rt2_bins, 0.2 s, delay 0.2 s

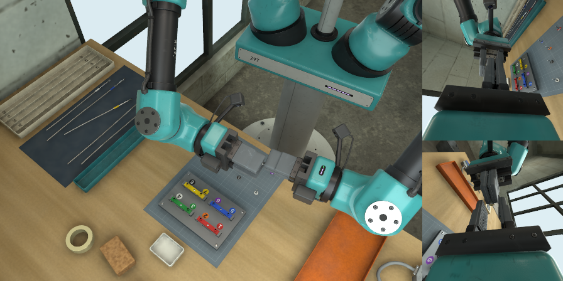R 659 52 1033, 4 100 -2, 21 1 98, 26. L 637 78 1037, 4 -100 -1, -21 0 -98, 1. Camera 1000 149 1630, -49 -27 -83, -49 87 0

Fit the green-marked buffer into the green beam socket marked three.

0 128 128 128 128 128 128 255 128 128 128 128 128 128 254
